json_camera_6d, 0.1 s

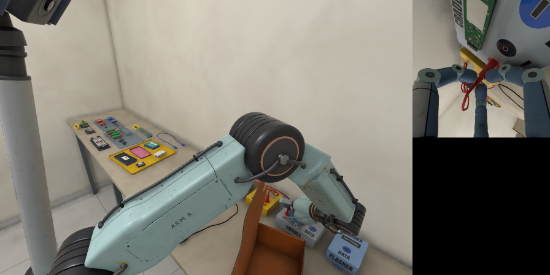R 308 261 748, -17 25 95, -84 47 -28, 15, tips 0 -15 133, 13 8 133, -14 8 132. Base. Camera 629, 1 -90 -43
{"arm": {"position": [0.308, 0.261, 0.748], "rotation": [0.515, 0.848, -0.128, -0.839, 0.468, -0.277], "gripper": 0.015, "thumb": [0.000, -0.015, 0.133], "index": [0.013, 0.008, 0.133], "middle": [-0.014, 0.008, 0.132]}, "base": [0.000, 0.000, 0.000]}

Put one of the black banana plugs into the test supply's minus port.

{"arm": {"position": [0.312, 0.254, 0.726], "rotation": [0.546, 0.825, -0.147, -0.814, 0.481, -0.326], "gripper": 0.025, "thumb": [0.000, -0.020, 0.133], "index": [0.018, 0.010, 0.133], "middle": [-0.018, 0.011, 0.132]}, "base": [0.000, 0.000, 0.000]}
